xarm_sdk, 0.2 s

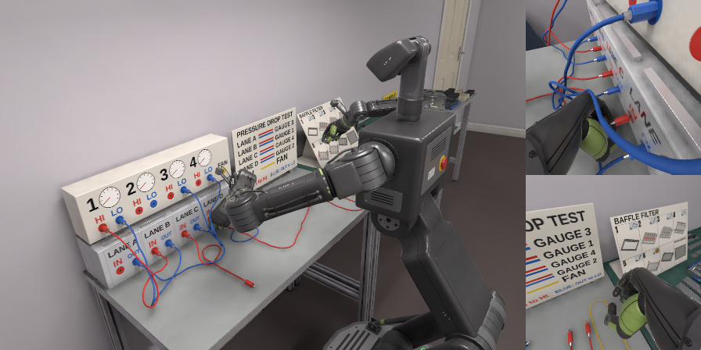R 490 -304 189, 35 47 -81, 71 -69 -9, 4, tips 17 33 107, 18 61 108, 6 43 74, -10 40 66, -22 39 59. L 576 271 31, 47 -22 -86, 2 -97 25, 0, tips 17 -39 105, 19 -55 108, 7 -45 62, -10 -43 56, -22 -42 51. Base. Camera -332 972 738, 62 -66 -42, -75 -66 -6
right.set_servo_cartesian([490.3, -304.1, 189.2, -173.7, -35.0, 42.2])
right.set_gripper_position(38)
right.move_thumb(17.4, 32.9, 106.7)
right.move_index(18.1, 61.4, 108.4)
right.move_middle(6.2, 43.0, 74.4)
right.move_ring(-9.7, 39.9, 65.8)
right.move_little(-21.5, 39.0, 59.3)
left.set_servo_cartesian([575.9, 270.6, 30.8, 163.4, -26.8, 8.8])
left.set_gripper_position(0)
left.move_thumb(16.9, -39.2, 105.4)
left.move_index(18.9, -54.7, 108.1)
left.move_middle(6.5, -45.2, 62.4)
left.move_ring(-10.3, -42.6, 55.8)
left.move_little(-22.0, -42.2, 51.0)
base.move(0.0, 0.0, 0.0)

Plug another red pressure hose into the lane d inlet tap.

right.set_servo_cartesian([490.2, -304.1, 189.1, -173.5, -35.0, 42.2])
right.set_gripper_position(39)
right.move_thumb(17.3, 32.7, 106.7)
right.move_index(18.0, 61.3, 108.4)
right.move_middle(6.1, 43.1, 74.6)
right.move_ring(-9.8, 39.9, 65.8)
right.move_little(-21.4, 39.0, 59.1)
left.set_servo_cartesian([586.4, 268.2, 34.3, 163.3, -27.1, 8.5])
left.set_gripper_position(2)
left.move_thumb(18.9, -50.2, 99.5)
left.move_index(21.3, -42.1, 100.8)
left.move_middle(6.5, -44.5, 63.2)
left.move_ring(-10.5, -42.9, 55.6)
left.move_little(-21.6, -42.2, 51.1)
base.move(-0.1, 0.0, 0.0)
